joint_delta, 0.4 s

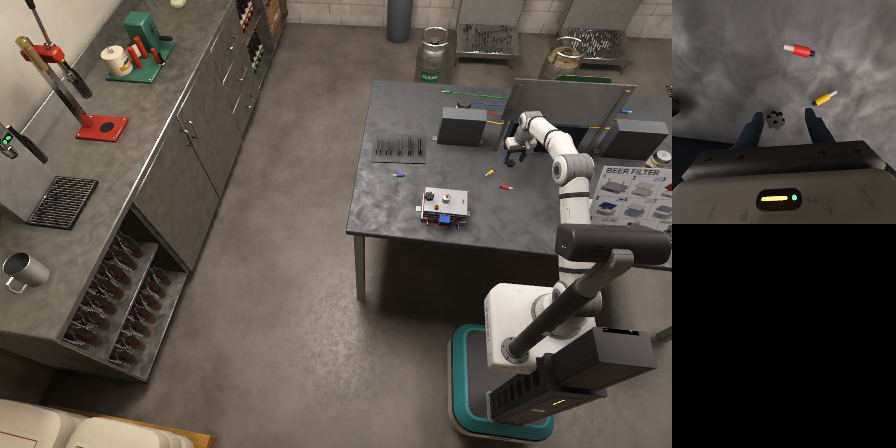R joints -7 52 65 0 64 -5, 739 88 88, -1 0 -100, -21 98 0, 60. Torso joints 507. Base. Camera -507 605 1493, 52 12 -85, 13 -99 -6

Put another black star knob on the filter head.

R526537455500502389500 B500500500
